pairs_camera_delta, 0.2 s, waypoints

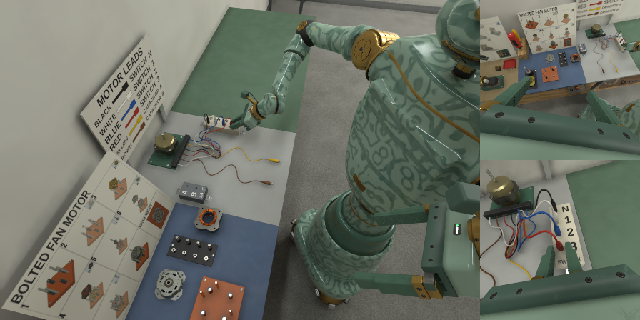R -25 -149 1134, -70 26 66, 23 -80 56, 21. L 199 127 401, -63 25 73, 54 -53 65, 110. Base. Camera 883, -2 -59 -81

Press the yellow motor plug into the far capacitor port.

R: position x=+7 y=-3 z=-8 rotation rx=-1.8 ry=+6.3 rz=-3.9 | L: position x=+0 y=+0 z=+0 | base forward=+0 left=+0 turn_left=+0.0
